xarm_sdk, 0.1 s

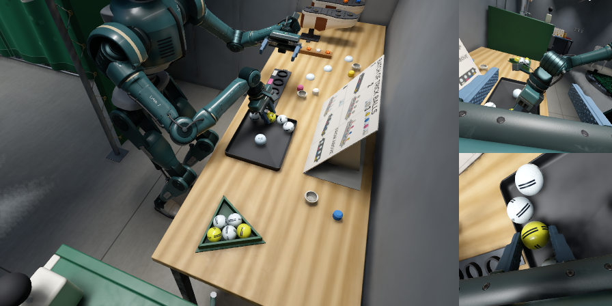R 507 21 43, 38 21 -90, -14 -95 -28, 41. L 480 130 249, 0 -100 -7, -100 -1 3, 110. Base. Camera 690 -840 794, -25 61 -75, 92 38 0
right.set_servo_cartesian([506.7, 21.2, 43.0, -162.5, -19.4, -14.1])
right.set_gripper_position(319)
left.set_servo_cartesian([480.3, 130.4, 249.3, 156.2, -85.6, -65.8])
left.set_gripper_position(850)
base.move(0.0, 0.0, 0.0)

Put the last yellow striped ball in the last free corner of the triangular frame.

right.set_servo_cartesian([506.5, -1.5, 75.1, -163.2, -18.6, -14.9])
right.set_gripper_position(288)
left.set_servo_cartesian([480.1, 130.5, 249.4, 156.4, -85.6, -66.0])
base.move(0.0, 0.2, 0.0)
